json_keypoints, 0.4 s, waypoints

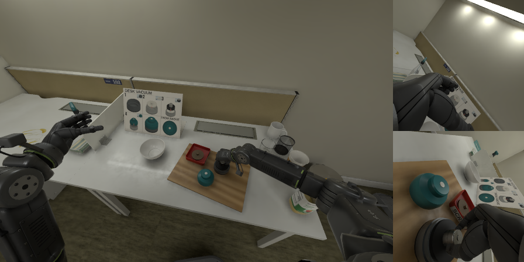R 547 -194 72, 27 -17 -95, 47 88 -2, 16, tips 13 18 104, 12 56 105, 5 37 53, -9 35 47, -18 35 43. L 476 254 459, 67 -73 -11, -73 -68 4, 81, tips 13 10 103, 18 -89 104, 3 -89 105, -11 -90 102, -24 -88 86. Base. Camera 135 -9 718, 72 -8 -69, -11 -99 0
{"right": {"points": [514.6, -174.2, 185.7, 538.4, -209.9, 72.3, 555.3, -178.5, 71.5], "thumb": [12.7, 18.2, 104.3], "index": [12.4, 55.6, 105.1], "middle": [5.4, 37.3, 52.8], "ring": [-8.5, 35.4, 47.1], "little": [-18.0, 34.6, 42.8]}, "left": {"points": [396.0, 341.6, 472.0, 439.4, 219.5, 460.9, 513.4, 287.6, 456.5], "thumb": [12.6, 10.3, 103.3], "index": [17.8, -89.0, 104.3], "middle": [3.3, -89.5, 105.3], "ring": [-10.6, -90.1, 102.1], "little": [-23.7, -87.9, 85.7]}, "base": [0.0, 0.0, 0.000]}

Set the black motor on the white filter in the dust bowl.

{"right": {"points": [514.5, -174.2, 188.5, 537.3, -211.6, 75.0, 556.0, -176.9, 74.2], "thumb": [12.9, 15.1, 104.4], "index": [12.3, 58.3, 105.5], "middle": [5.4, 37.4, 52.8], "ring": [-7.9, 33.7, 48.2], "little": [-17.7, 34.7, 42.8]}, "left": {"points": [396.0, 341.7, 471.9, 439.5, 219.6, 460.8, 513.4, 287.7, 456.6]}, "base": [0.1, 0.1, 0.000]}
